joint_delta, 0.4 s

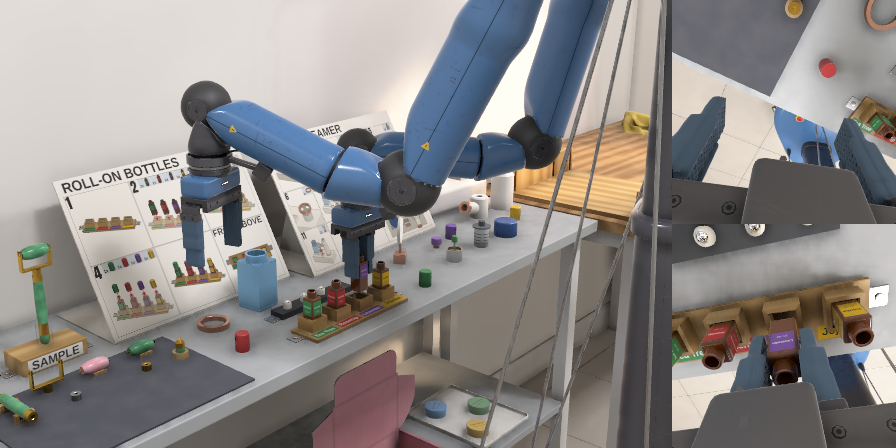R joints -33 8 89 0 -97 49, 419 4 84, 0 0 -100, -28 -96 0, 27. L joints 12 18 97 0 -115 -12, 522 309 207, 0 0 -100, 0 -100 0, 94. Torso joints 818. Base. Camera -252 1427 681, 43 -85 -31, -90 -45 -1

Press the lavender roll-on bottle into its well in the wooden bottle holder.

R500500495500505500473 B500500500
